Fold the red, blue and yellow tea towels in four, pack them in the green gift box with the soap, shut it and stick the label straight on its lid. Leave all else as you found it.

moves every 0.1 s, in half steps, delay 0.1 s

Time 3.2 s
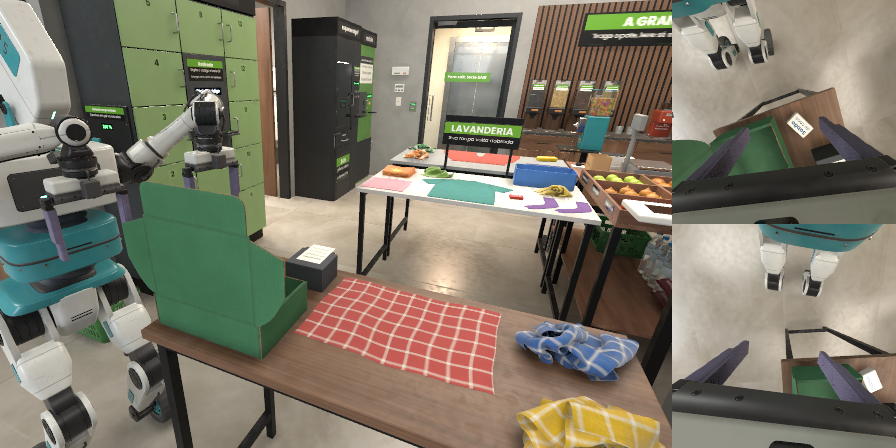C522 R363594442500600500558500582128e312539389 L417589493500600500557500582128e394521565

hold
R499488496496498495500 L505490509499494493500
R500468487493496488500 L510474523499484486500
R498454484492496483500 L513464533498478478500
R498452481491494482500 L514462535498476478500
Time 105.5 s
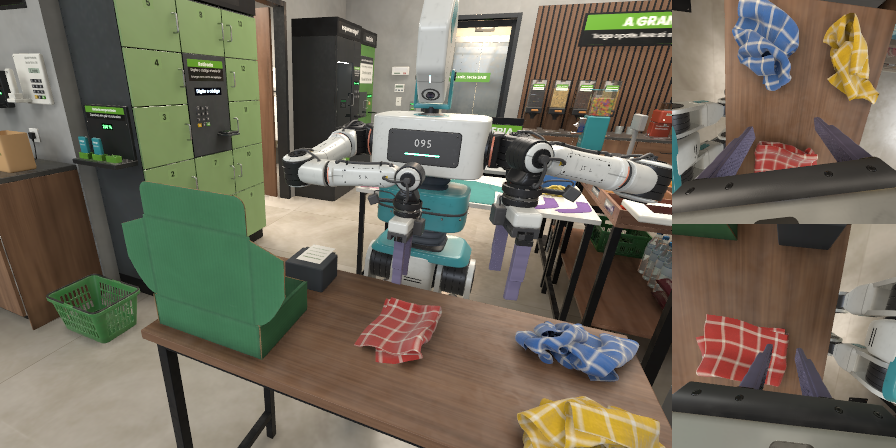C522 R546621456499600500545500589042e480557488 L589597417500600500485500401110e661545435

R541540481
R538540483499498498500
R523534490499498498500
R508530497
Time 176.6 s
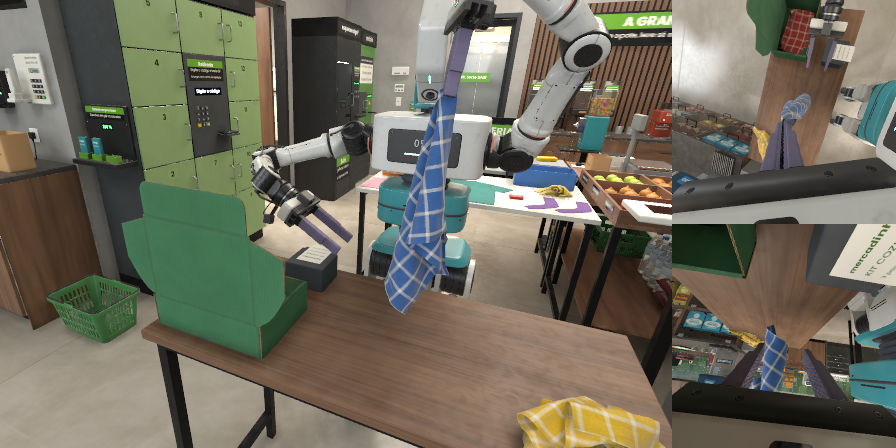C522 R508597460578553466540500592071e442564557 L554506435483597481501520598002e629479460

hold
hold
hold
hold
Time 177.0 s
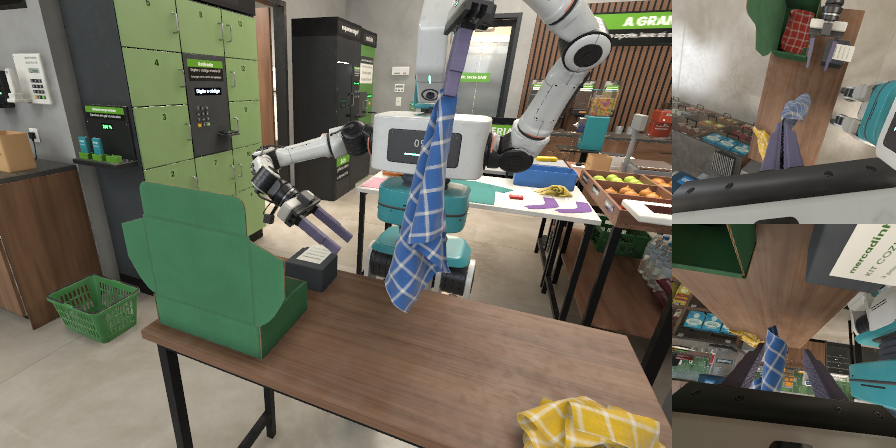C522 R508597460578553466540500592071e442564557 L554506435483597481501520598002e629479460

hold
hold
hold
R493492508507502509497 L497500512500502500500
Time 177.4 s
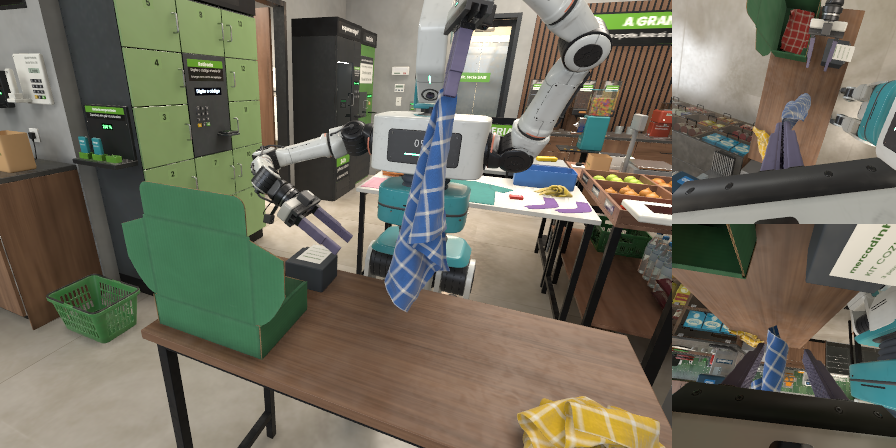C522 R508597460578553466540500592071e442564557 L554506435483597481501520598002e629479460

R487486515513504520496 L494500528500506500500
R486482518515506526500 L493500533500506500500
R486482518517506525500 L493502533501506502500
R485482520516506523500 L493502531501506502500
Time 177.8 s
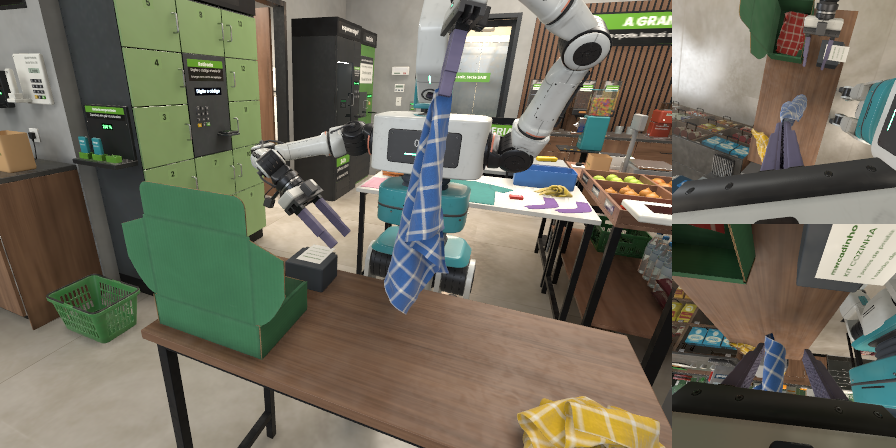C522 R505594464566569470544497590067e441559556 L553506441482597482505520598002e629479461

R485482520516504523496 L493502531501506502500
R483482521517504525500 L493500533501506502500
R484482518517506525500 L493500533500506500500
R484482518516506523500 L493502531500506500500
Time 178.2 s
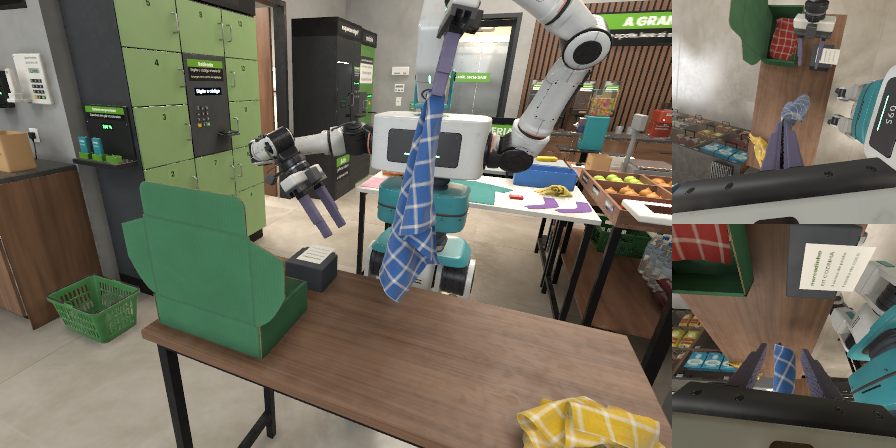C522 R501590468550583477549495587063e440555551 L551506448480596483509520598002e630478462

R483482521516506523497 L492502532501508502500
R483480521517504525500 L492500532500508503500
R486480518516504523500 L494502528498506501500
R491488512508504514500 L497510512500504500500
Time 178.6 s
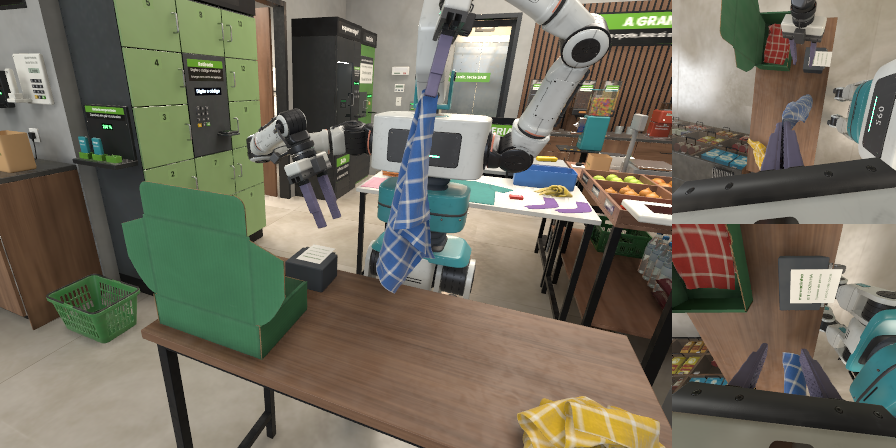C522 R497585473533593486554494584060e441550543 L550507455478596483514520597002e630477463

L498518497502504499500e506502495
L497522487500504500500
L500522487500506500500
L500522487500506500500
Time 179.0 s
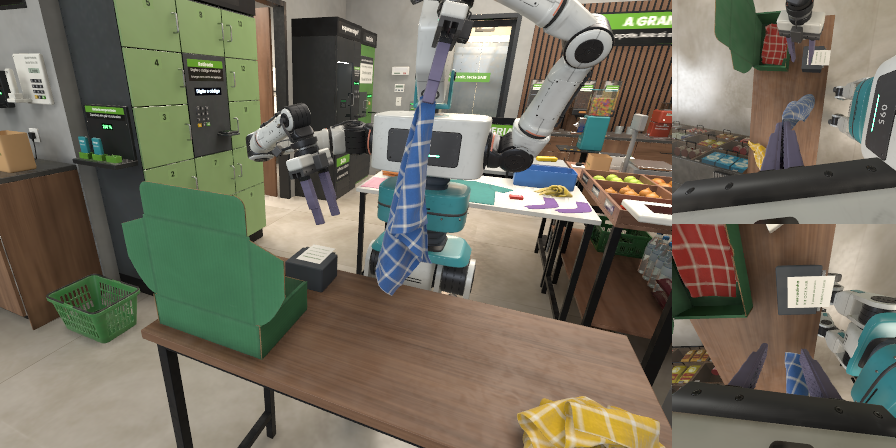C522 R497585473531594486554494584060e441550543 L549511454478596483517520596002e631478462

L499522486499504498500
R504500499501500502500 L498526478499504498500
R509502498501502502500 L499530470499506498500
R512504496502502503500 L501532466499508496500
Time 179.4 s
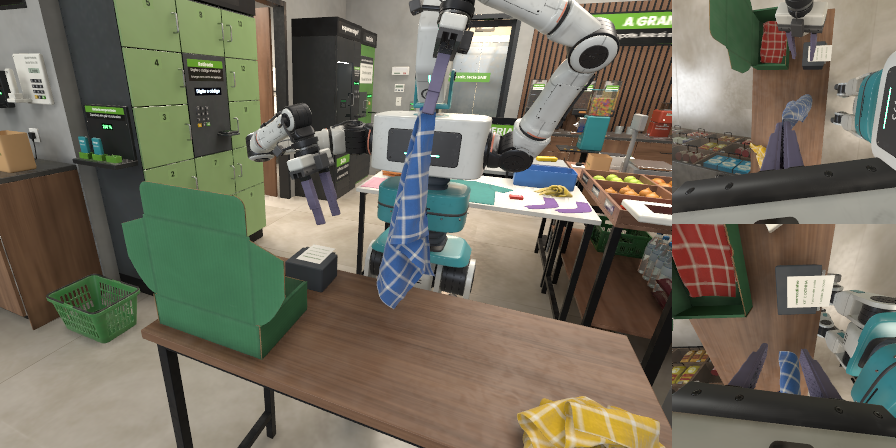C522 R498585473531594486555494583060e441550542 L549517449478596484521521595002e633481458

R513504497502502503500 L501534466499508496500
R512502499501502502500 L500534467499508498500
R512502499501502502500 L500532467499508498500
R510502497502502503500 L501532466498508497500
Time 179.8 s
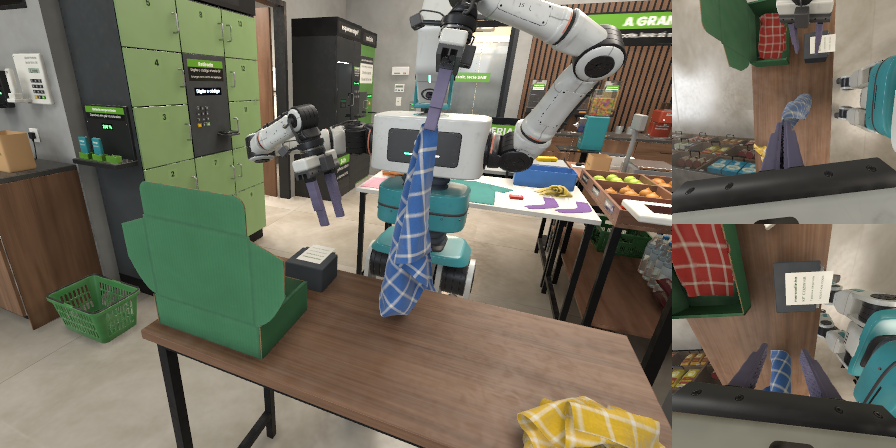C522 R501586473529595487556494582060e441550538 L549525441480597484528521594002e633485453

R510502497502502503500 L501532466498506497500
R510502497501504502500 L500534467499506496500e500512487
R512502499501504502500 L500532467499508496500e500512487
R512502499501502502500 L500532467499508498500e500516484
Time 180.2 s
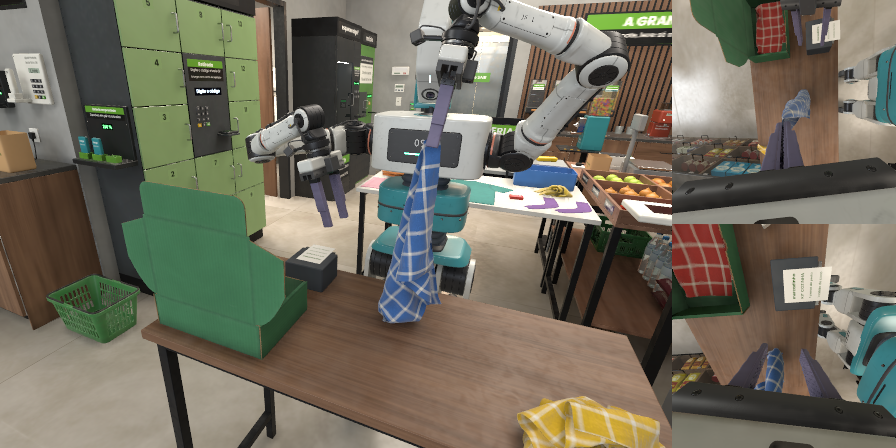C522 R503586472526596488558494581060e442550535 L549532434482597484534521592002e633488450

R512502499502502503500 L500532464499508498500
R512502499 L500532464498508497500
R512502499501502502500 L501532466498506497500
R512504499501502502500 L500534467499506498500
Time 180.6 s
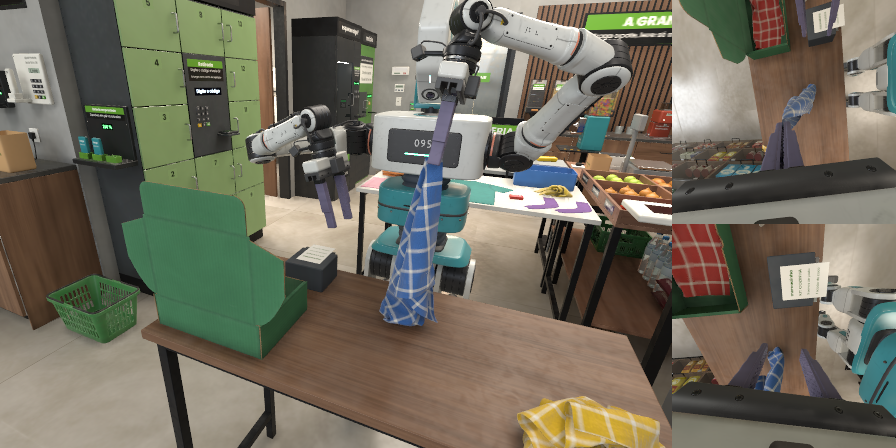C522 R505587472525596489559494580060e443550532 L549538427483597484539521590002e633491447

R510502497502502503500 L501532466499508498500
R512502496502502503500 L501532466499508496500
R513502497501502502500e505494486 L501532466499508496500
R512504499501502502500e503492490 L505534468498508497500
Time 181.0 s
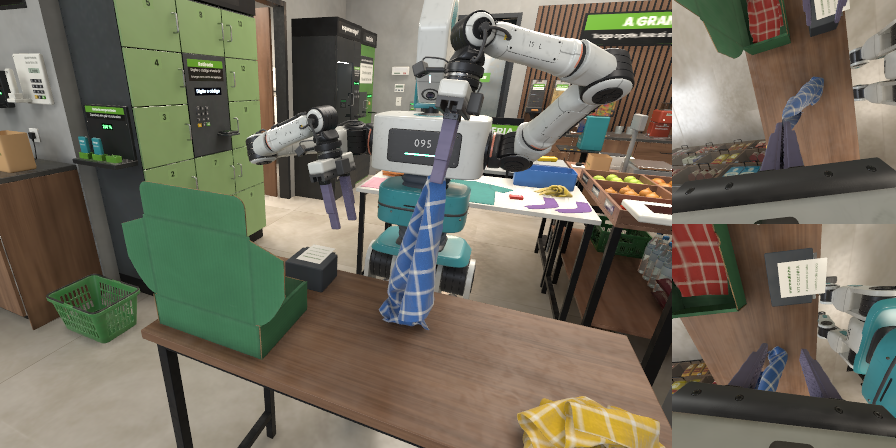C522 R508587471523597490561494579060e444549529 L549546419484598485544521587002e632496443

R512502499501504502500 L512536470498506497500
R512502499502504503500 L515536470499506496500
R510502497 L514536469500508497500
R510502497501502502500 L514536469498508497500
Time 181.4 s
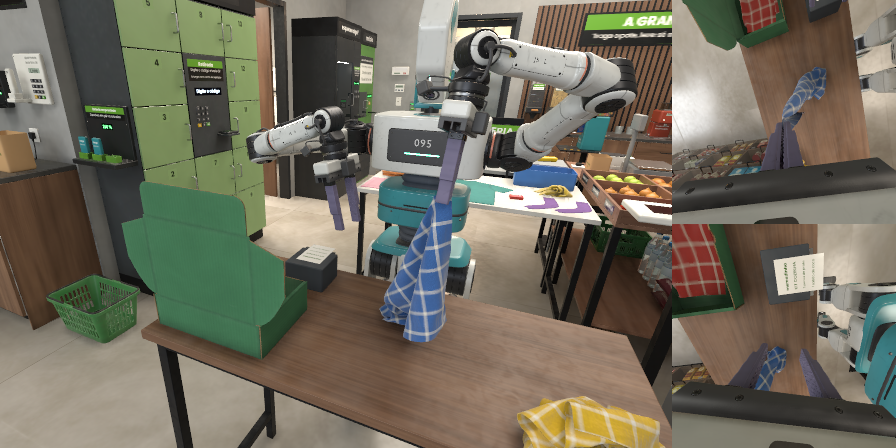C522 R510588471521597491563494578060e445548526 L552554413486598485549520585002e633500440

R512502499502502503500 L515536470499508496500e505512493
R512502499502502503500 L513534472499508496500
R510504497501502502500 L512534470498508497500
R510504497500502503500 L514536469499506496500
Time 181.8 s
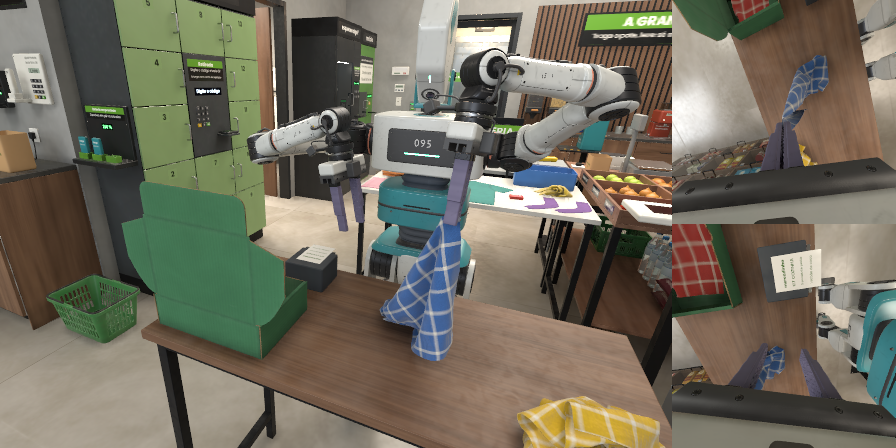C522 R513588470519598492564494576060e447548522 L555562406488598485555519581002e634503438

R512502499501502502500 L514536469499506496500
R512500499502502503500 L515536470499508496500
R510502497 L513534472498508497500
R507502499501502502500 L508520484
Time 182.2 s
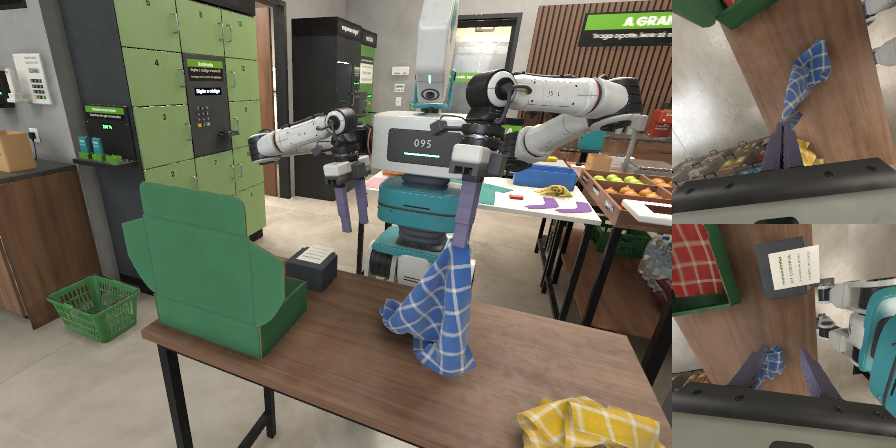C522 R515589470516598493566495575060e448547519 L558570399490598485560518578002e635508436

L503506495
hold
hold
hold
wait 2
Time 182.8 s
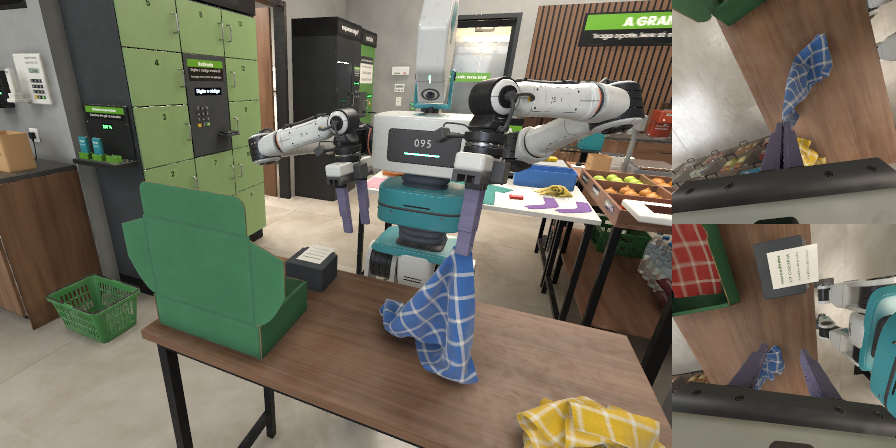C522 R516589470516598493566495575060e449547518 L559572398490598484561518577002e635509435

R504500499 L505514486500504497500
R509502498501502502500 L510530474500506497500
R512504496502502503500 L514538469500508497500
R512502496502502503500 L515536468499508496500
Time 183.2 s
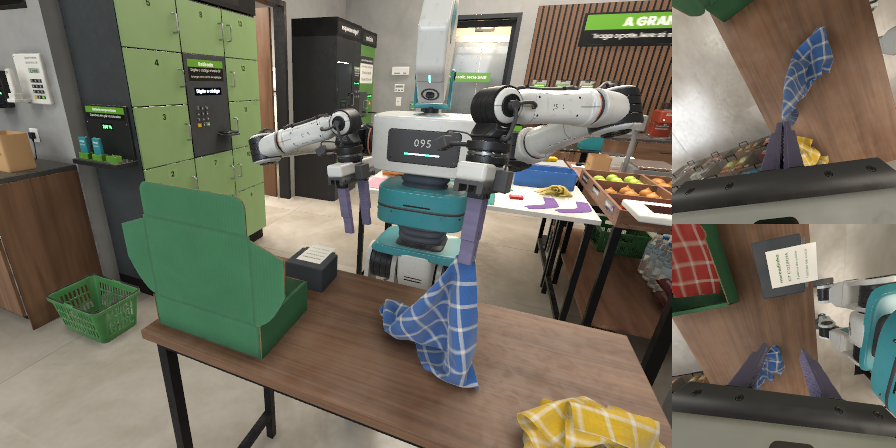C522 R517589470515599494567495574060e449547517 L560576394491598485564517575002e635511434

R512502499501504502500 L515536470499508496500
R510502500501502502500 L513534475498506497500e498512494
R507502499 L509520483499504498500e499504498
L502506493
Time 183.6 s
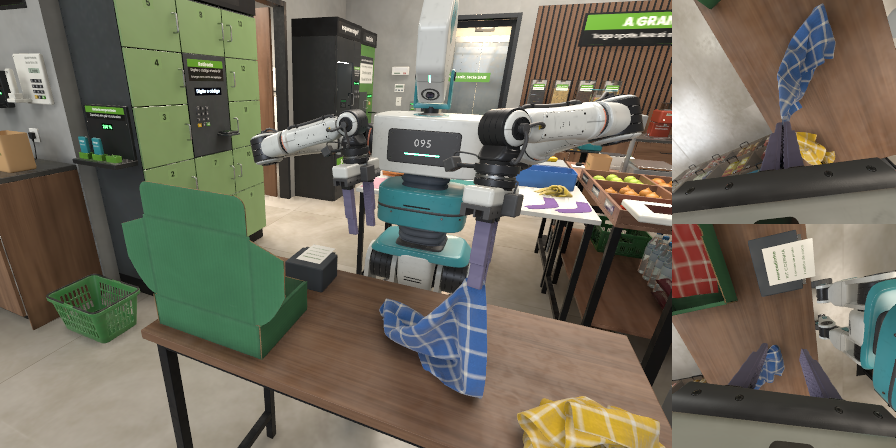C522 R519590469513599495568495573060e451547513 L563583388493599484568516572002e635515432

hold
hold
hold
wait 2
R514508489501516502500
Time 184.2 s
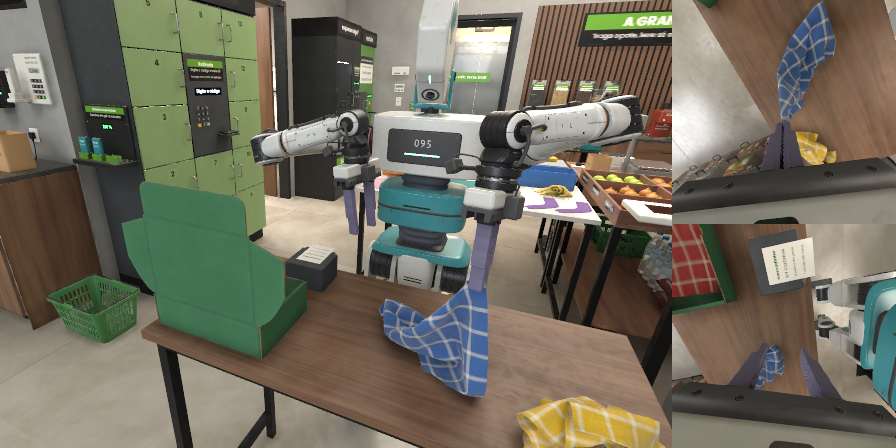C522 R520590469513599495568495573060e452547513 L563584387493599485568516571002e635515432

R528518478502530503496
R535522473504534505500
R533522474504534502495
R532522475504534502500
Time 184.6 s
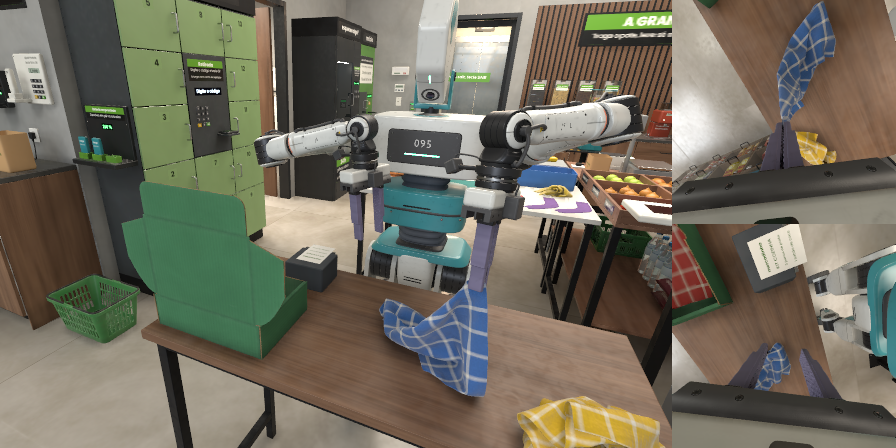C522 R525594464510599495582495557055e458547505 L563584387493599485568516571002e635515432

R533524477502534503500
R534522476502534503500
R532522475502534503496
R532522475502534503500
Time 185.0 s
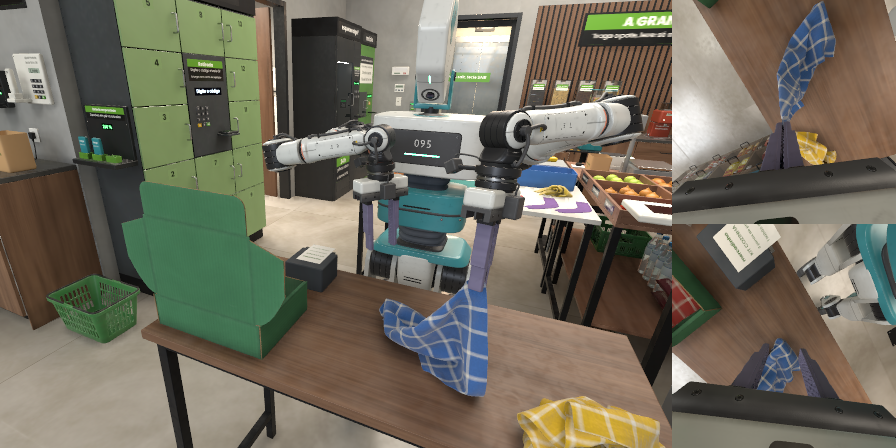C522 R532598460507600495593496537055e463548498 L563584387493599484568516571002e635515432

R533522477504534502500
R533522477504534502500
R533522477501534502497
R533522477501532502500
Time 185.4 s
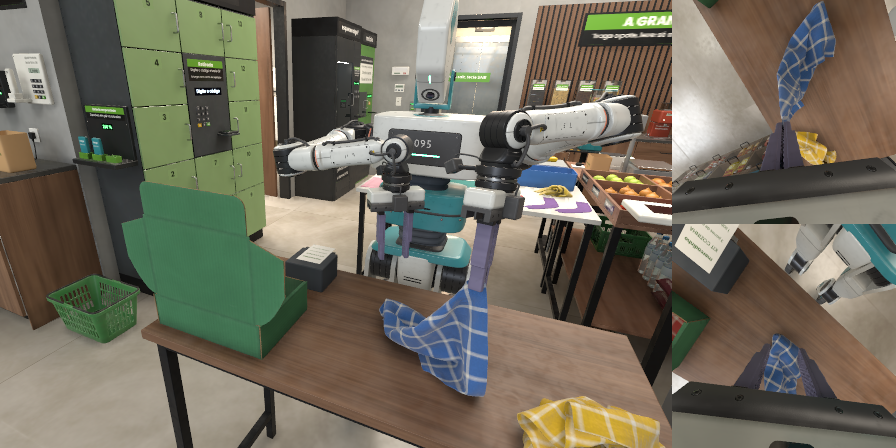C522 R539603454503600497599497511051e472549491 L563584387493599484568516571002e635515432

R533522477504532502500
R533522474502534503500
R533522477502534503500e540498479
R530524479501532502500e532504485
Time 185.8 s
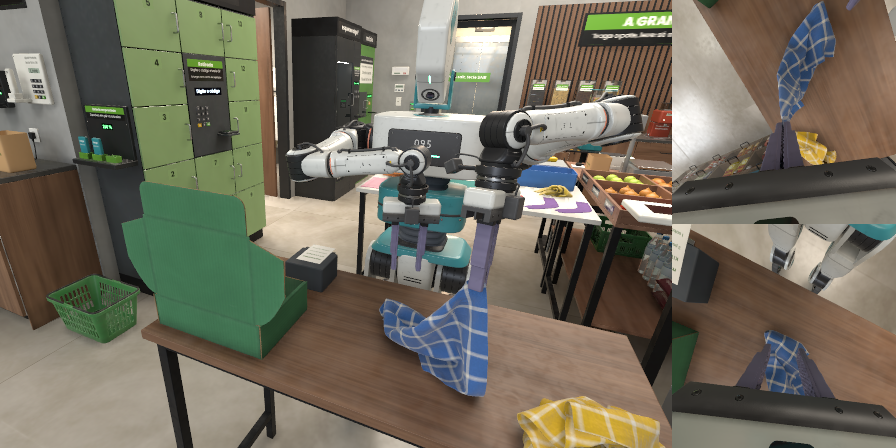C522 R547609448500600500598500481048e484551485 L563584387493599484568516571002e635515432

R525524480499530498497
R523528484499528498497
R523528484500528500497
R525526483500528500497
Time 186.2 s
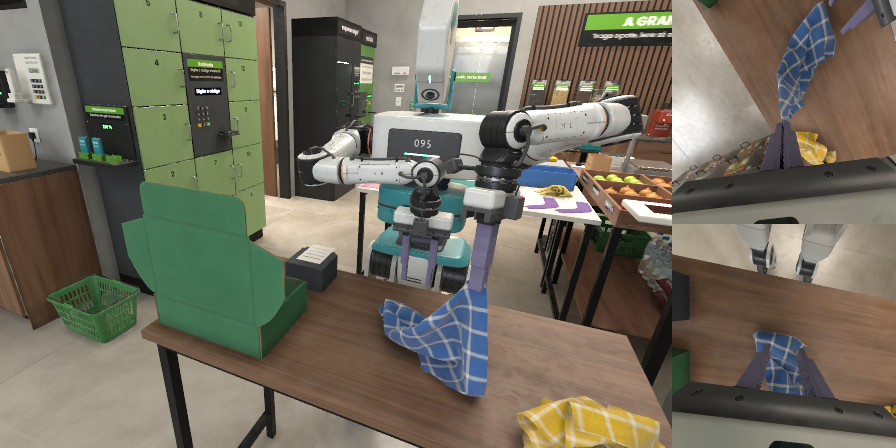C522 R552614445500600500592500462048e488553483 L563584387493599484568516571002e635515432

R525526483499528498500
R523526484499528498500
R523526484498530501500
R523526484498530501500
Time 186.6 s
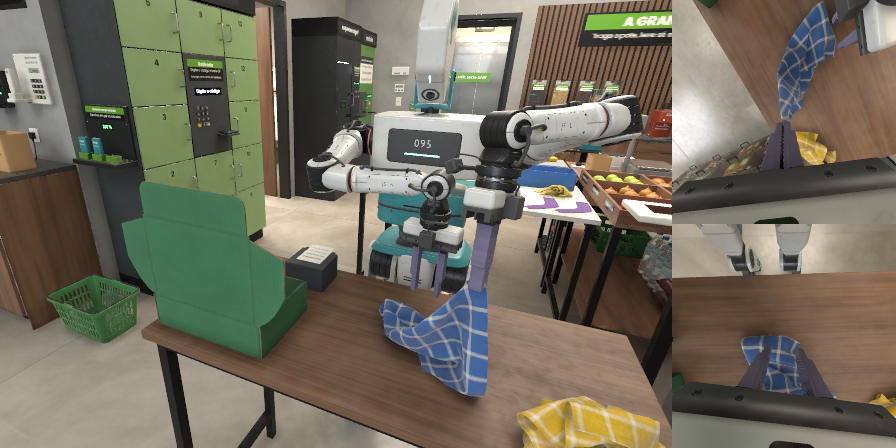C522 R558620441500600500580500440045e496557481 L563584387493599485568516571002e635515432

R522528483499526498500
R511530489499516498500
R502532496
R498532497
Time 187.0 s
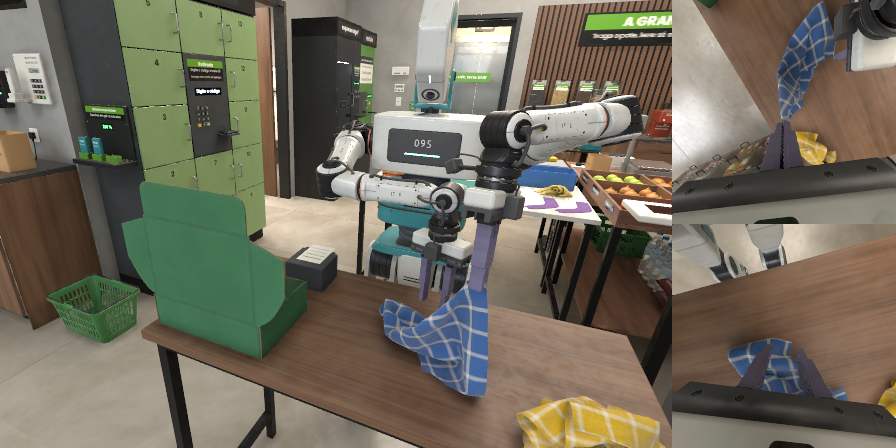C522 R562627438500600500569500428045e500561481 L563584387493599485568516571002e635515432

R498532497
R498528497e501506502
R496522495
R493518495
